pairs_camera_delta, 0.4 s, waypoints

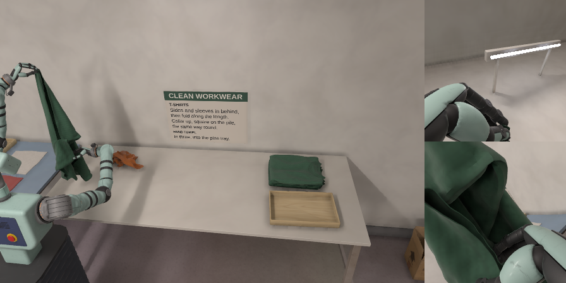R -822 88 1952, -80 48 -36, -58 -42 70, 25, tips 13 19 105, 18 57 106, 4 56 106. L -896 -363 1677, 80 -13 59, -16 90 41, 0, tips 12 -31 105, 18 -44 106, 3 -41 107. Base. Camera 1449, -6 -83 -55

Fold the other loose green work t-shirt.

R: position x=+0 y=+0 z=+0 grip=-16 thumb thumb_x=+0 thumb_y=+7 thumb_z=+0 index index_x=+0 index_y=-11 index_z=+0 middle middle_x=+0 middle_y=-10 middle_z=+0 | L: position x=+0 y=+0 z=+0 thumb thumb_x=+6 thumb_y=-41 thumb_z=-27 index index_x=-3 index_y=+28 index_z=-17 middle middle_x=+2 middle_y=+17 middle_z=-12 | base forward=+0 left=+0 turn_left=+0.0
